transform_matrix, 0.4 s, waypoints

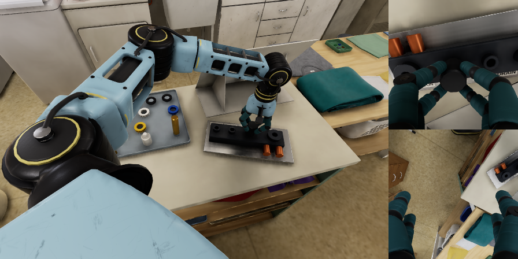R 541 -179 488, 0 0 -100, 0 100 0, 112, tips 19 -66 131, 19 66 131, -19 66 131, -19 -66 131. L 535 210 97, 0 0 -100, -45 89 0, 17, tips 18 17 132, 19 -17 132, -19 -15 132, -19 16 131. Base. Head 46 52. Camera 106 55 600, 42 44 -79, 72 -69 0
right matrix: -1.000 0.000 -0.001 0.541 0.000 1.000 -0.001 -0.179 0.001 -0.001 -1.000 0.488; gripper: 0.112; thumb: 0.019 -0.066 0.131; index: 0.019 0.066 0.131; middle: -0.019 0.066 0.131; ring: -0.019 -0.066 0.131
left matrix: -0.892 -0.451 -0.003 0.535 -0.451 0.892 0.002 0.210 0.001 0.003 -1.000 0.097; gripper: 0.017; thumb: 0.018 0.017 0.132; index: 0.019 -0.017 0.132; middle: -0.019 -0.015 0.132; ring: -0.019 0.016 0.131
base: 0.000 0.000 0.000
head: 0.806 0.907

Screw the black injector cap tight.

right matrix: -1.000 0.000 -0.002 0.541 0.000 1.000 0.000 -0.179 0.002 0.000 -1.000 0.488
left matrix: -0.937 -0.348 -0.002 0.536 -0.348 0.937 -0.001 0.211 0.002 -0.001 -1.000 0.096; gripper: 0.000; thumb: 0.019 0.003 0.124; index: 0.019 0.006 0.120; middle: -0.019 0.005 0.120; ring: -0.019 -0.005 0.121
head: 0.804 0.907
